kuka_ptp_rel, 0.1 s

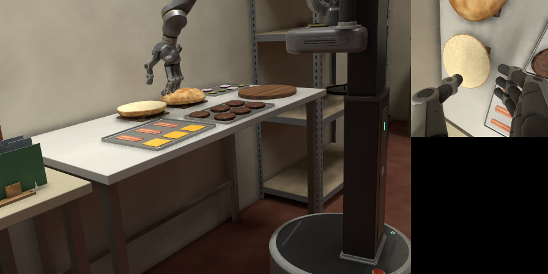R joints -28 43 6 99 -47 28 -120, 645 295 987, 38 -1 -93, -93 2 -38, 74, tips 0 -50 176, 30 47 178, 0 47 178, -30 47 178. Torso joints 883. Base. Camera -424 1677 1252, 51 -81 -28, -86 -51 -8

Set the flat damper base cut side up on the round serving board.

PTP_REL {A1 -0.45, A2 0.73, A3 -0.36, A4 -0.77, A5 0.04, A6 0.29, A7 0.67}
GRIP(74.2)
